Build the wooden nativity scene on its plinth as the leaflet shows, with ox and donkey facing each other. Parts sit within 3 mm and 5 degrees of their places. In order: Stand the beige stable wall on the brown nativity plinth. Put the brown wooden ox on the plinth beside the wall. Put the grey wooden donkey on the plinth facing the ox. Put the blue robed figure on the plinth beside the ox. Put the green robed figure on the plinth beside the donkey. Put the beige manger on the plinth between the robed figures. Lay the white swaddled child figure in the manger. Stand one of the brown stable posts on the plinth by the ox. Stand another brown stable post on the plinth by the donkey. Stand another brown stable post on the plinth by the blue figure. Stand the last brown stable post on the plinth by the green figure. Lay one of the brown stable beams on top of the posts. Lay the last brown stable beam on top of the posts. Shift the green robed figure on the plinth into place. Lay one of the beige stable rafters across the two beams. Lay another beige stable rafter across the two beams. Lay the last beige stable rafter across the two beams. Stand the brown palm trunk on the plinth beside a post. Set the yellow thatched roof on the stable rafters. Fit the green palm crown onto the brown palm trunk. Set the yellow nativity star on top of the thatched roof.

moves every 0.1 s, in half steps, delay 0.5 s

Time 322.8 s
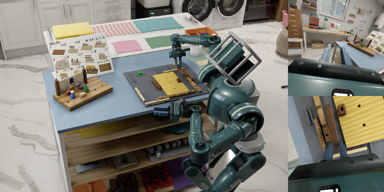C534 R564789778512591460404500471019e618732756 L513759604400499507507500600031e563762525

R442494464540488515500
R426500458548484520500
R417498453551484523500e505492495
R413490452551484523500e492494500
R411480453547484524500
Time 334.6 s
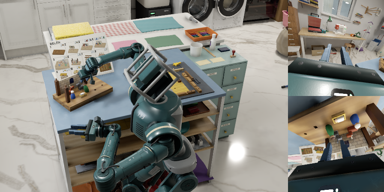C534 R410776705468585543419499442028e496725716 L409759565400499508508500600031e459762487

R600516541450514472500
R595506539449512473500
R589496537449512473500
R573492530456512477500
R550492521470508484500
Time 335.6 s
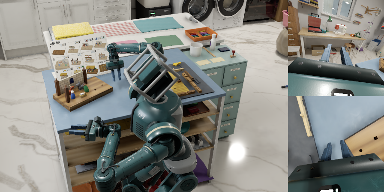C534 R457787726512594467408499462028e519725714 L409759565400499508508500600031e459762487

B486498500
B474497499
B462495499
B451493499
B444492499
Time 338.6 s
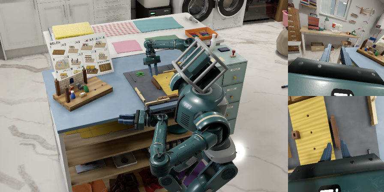C534 R518791749516591461407500463028e575728735 L468759586400499508508500600031e516762507

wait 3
R498508499
R498514499
R496522499
R496524499
R498520499
R500512500
R500504500
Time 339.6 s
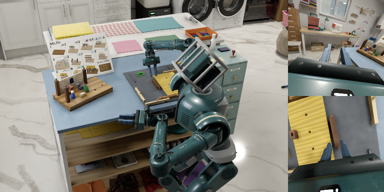C534 R517793749516591461407500464028e574728736 L468759586400499508508500600031e516762507

hold
hold
R500502500
R500506500
R500508500
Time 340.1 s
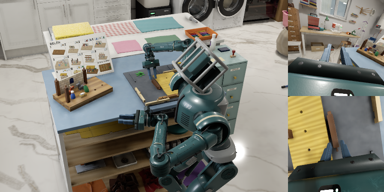C534 R517798749516591461407500464028e573730736 L468759586400499508508500600031e516762507

R500510500
R500510500500502502500
R500510498
R500510498500500500500
R500512500
R500510502
R500508500
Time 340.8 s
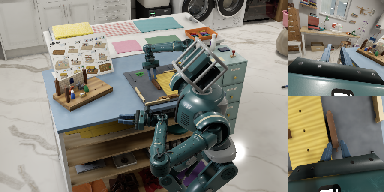C534 R517800749516591461407500464028e573730737 L468759586400499508508500600031e516762507

R500506500
hold
hold
hold
R500500498500500500472
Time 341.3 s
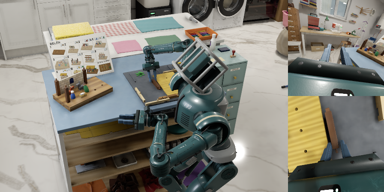C534 R517802749515591461407500464028e572731737 L468759586400499508508500600031e516762507

hold
R500500500
hold
hold
hold
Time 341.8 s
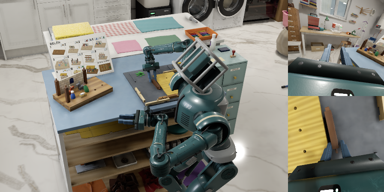C534 R517803749515591461407500464027e572731737 L468759586400499508508500600031e516762507

R500492500
R500480500
R500464500
R500452500
R502444500
R502440500
R500440500
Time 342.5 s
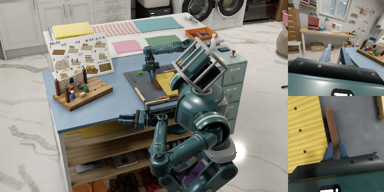C534 R517802749515591461407500464019e573730737 L468759586400499508508500600031e516762507

R498442500
R489450498504500501500
R474460496512496506500
R449480491525492511500
R424498489537490516500
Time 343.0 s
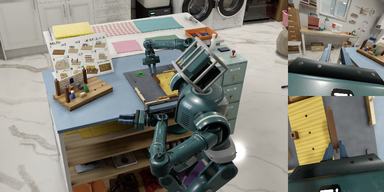C534 R517788749515591461407500464019e575727735 L468759586400499508508500600031e516762507

R405504487544490521500
R396502485547488524500
R394496484547488526500
R394486484545488525500
R395478481543488525500
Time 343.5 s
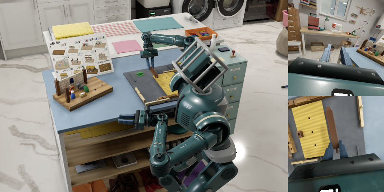C534 R511778748512595471408500461019e573724734 L468759586400499508508500600031e516762507

R397474479541488525500
R398466474537490526500
R399460472535490525500
R403456471535490525500
R404452469535490525500
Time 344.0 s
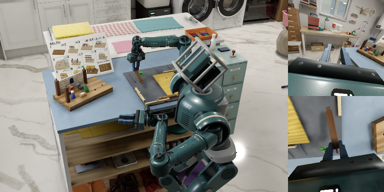C534 R483777744493599513413500451019e563723735 L468759586400499508508500600031e516762507

R407448462533490525500
R410446457530490524500
R413442454530490524500
R417440453528490524500
R423442452526490525500
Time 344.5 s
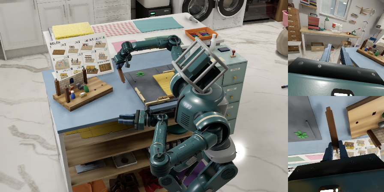C534 R453766736467582546418500442019e542719731 L468759586400500508508500600031e516762507

R430446455525492521500e453482456
R447458465520494516500e461502474
R464474480513496511500e476504485
R482486492
R495494497
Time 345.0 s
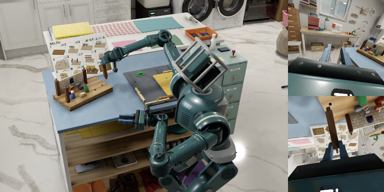C534 R432753725448560561423499436019e530708719 L468759586400499508508500600031e516762507

hold
hold
hold
hold
R500508500
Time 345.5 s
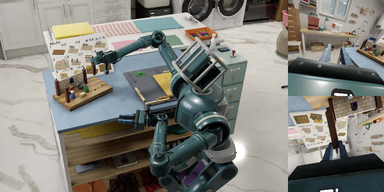C534 R419743717438543566427499432019e521706711 L468759586400499508508500600031e516762507

R500522498
R500540498
R499552496
R501560494502498501500
R501564494
R501560496500500500500
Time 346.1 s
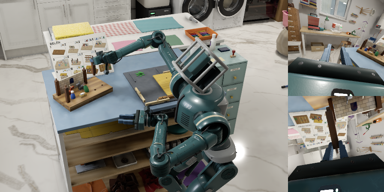C534 R419745717438543566427500432019e520706711 L468759586400499508508500600031e516762507

R499554496
R500542498
R500532498
R500520500e493512504
R500512500
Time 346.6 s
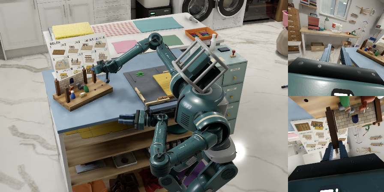C534 R420761716438542566427500432019e516710711 L468759586400500508508500600031e516762507

hold
hold
hold
hold
hold
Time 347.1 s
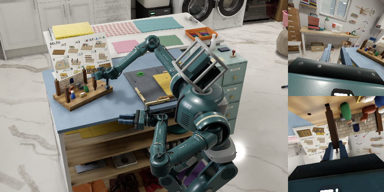C534 R420769715438542566427500432019e513713711 L468759586400499508508500600031e516762507

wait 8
R500502500500500498500
hold
R500504502498500499500
R500506502
R500508502
R500510500
R500512500
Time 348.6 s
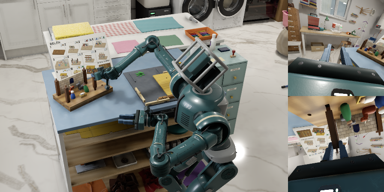C534 R419769715438542566427500432019e513713711 L468759586400499508508500600031e516762507

R500512500
R500512498
R500510498
R501508498
R502508500
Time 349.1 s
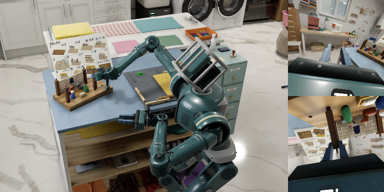C534 R420771716439543566427500432019e513714711 L468759586400499508508500600031e516762507

hold
hold
R500502498500500498510
R500502498500500498509
hold
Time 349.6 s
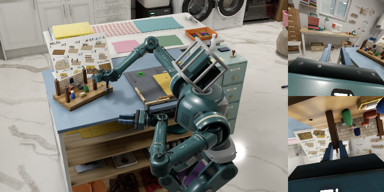C534 R419774716438543566427500432019e511715711 L468759586400499508508500600031e516762507

hold
hold
hold
R500492502
R500482502
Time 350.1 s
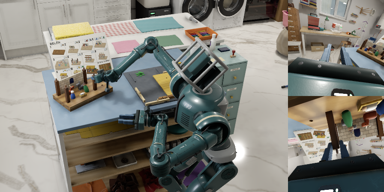C534 R419775715439543566427501432028e511715711 L468759586400499508508500600031e516762507

R500468500
R500456500
R500452500
R500450500500500500506
R502448500
R504452501498500499500e518490506
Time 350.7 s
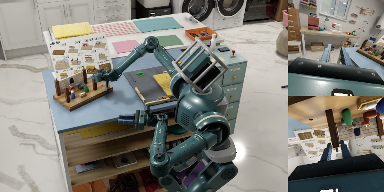C534 R420773716439543566427500432028e512714711 L468759586400499508508500600031e516762507

R515468505495502495500
R533490511490504492500
R557516516485508487500
R579540521479512482500
R589552522475512479500
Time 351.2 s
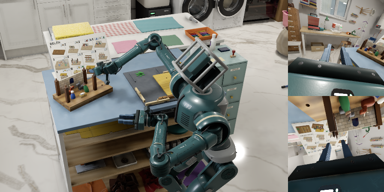C534 R420758716439544566427500432034e517709711 L468759586400499508508500600031e516762507

R597558521472512478500e555542559
R600556516470514478500e557552559
R601554511470514478500e558558554
R598548508470514478500e554564549
R594544505470514478500e552560539
